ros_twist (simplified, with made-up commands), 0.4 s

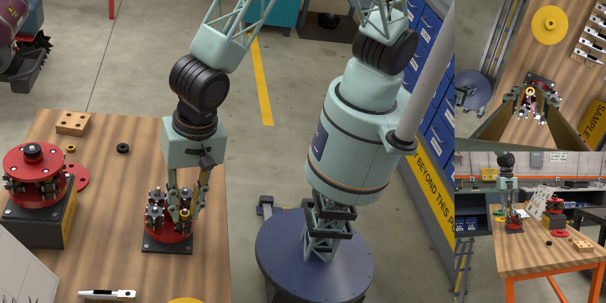R 576 483 114, 0 0 -100, 97 26 0, 32. Camera 615 1255 924, -11 -77 -63, -99 4 13

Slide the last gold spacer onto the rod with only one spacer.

twist: {linear: {x: 0.002, y: -0.003, z: 0.062}, angular: {x: 0.00, y: 0.00, z: 0.00}}
gripper: {position: 0.032}
